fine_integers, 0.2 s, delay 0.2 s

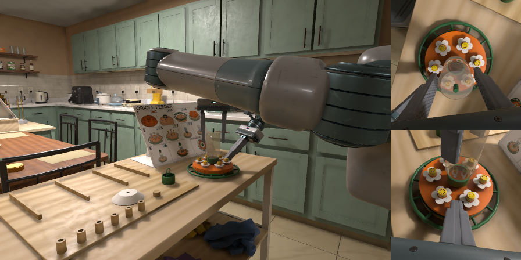R 640 -31 869, 15 70 -70, 98 -20 1, 0. L 652 42 956, 0 0 -100, 63 78 0, 69. Base. Camera -90 626 1154, 82 -55 -17, -56 -83 0
63955,-3091,86875,-19477,-15933,-8271,0,65204,4250,95641,10521,29592,28,6891,0,0,0

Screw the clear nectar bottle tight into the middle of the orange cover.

63899,-3148,86286,-19551,-15981,-8129,0,65183,4214,95565,-2840,31262,-54,6891,0,7,4
